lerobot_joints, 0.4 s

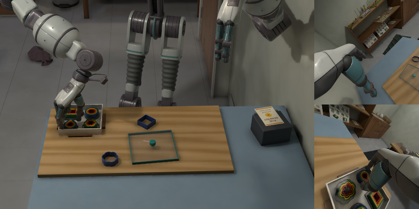R joints 86 35 -103 101 -146 86 -64, 688 -134 839, 1 -2 -100, 80 -60 2, 34, tips 21 20 153, 22 94 154, 9 54 82. L joints 66 48 -12 101 51 -103 17, 714 441 1279, 0 0 -100, -100 0 0, 119, tips 21 13 152, 30 -130 154, 6 -130 154. Torso joints 539. Base. Camera 2160 613 2077, -79 -21 -58, -27 96 1
{"right_j1.pos": 85.6, "right_j2.pos": 35.0, "right_j3.pos": -103.3, "right_j4.pos": 101.3, "right_j5.pos": -145.8, "right_j6.pos": 85.8, "right_j7.pos": -64.3, "right_grip.pos": 28, "right_thumb_x.pos": 21.3, "right_thumb_y.pos": 20.0, "right_thumb_z.pos": 152.9, "right_index_x.pos": 21.6, "right_index_y.pos": 94.5, "right_index_z.pos": 154.4, "right_middle_x.pos": 8.9, "right_middle_y.pos": 54.1, "right_middle_z.pos": 81.8, "left_j1.pos": 65.9, "left_j2.pos": 48.0, "left_j3.pos": -12.1, "left_j4.pos": 101.2, "left_j5.pos": 51.0, "left_j6.pos": -103.4, "left_j7.pos": 16.9, "left_grip.pos": 100, "left_thumb_x.pos": 21.4, "left_thumb_y.pos": 13.5, "left_thumb_z.pos": 151.9, "left_index_x.pos": 29.9, "left_index_y.pos": -129.6, "left_index_z.pos": 153.6, "left_middle_x.pos": 5.8, "left_middle_y.pos": -130.1, "left_middle_z.pos": 154.5, "t1.pos": 539.3, "forward.pos": 0.0, "left.pos": 0.0, "turn_left.pos": 0.0}

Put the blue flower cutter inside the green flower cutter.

{"right_j1.pos": 88.1, "right_j2.pos": 34.0, "right_j3.pos": -101.6, "right_j4.pos": 101.8, "right_j5.pos": -142.6, "right_j6.pos": 87.8, "right_j7.pos": -66.3, "right_grip.pos": 39, "right_thumb_x.pos": 21.3, "right_thumb_y.pos": 12.0, "right_thumb_z.pos": 152.9, "right_index_x.pos": 21.0, "right_index_y.pos": 103.9, "right_index_z.pos": 154.5, "right_middle_x.pos": 8.9, "right_middle_y.pos": 53.9, "right_middle_z.pos": 92.3, "left_j1.pos": 65.9, "left_j2.pos": 48.0, "left_j3.pos": -12.2, "left_j4.pos": 101.1, "left_j5.pos": 51.0, "left_j6.pos": -103.3, "left_j7.pos": 16.9, "left_grip.pos": 100, "left_thumb_x.pos": 21.4, "left_thumb_y.pos": 13.5, "left_thumb_z.pos": 151.9, "left_index_x.pos": 29.9, "left_index_y.pos": -129.6, "left_index_z.pos": 153.6, "left_middle_x.pos": 5.8, "left_middle_y.pos": -130.1, "left_middle_z.pos": 154.5, "t1.pos": 539.4, "forward.pos": 0.1, "left.pos": 0.0, "turn_left.pos": 0.0}
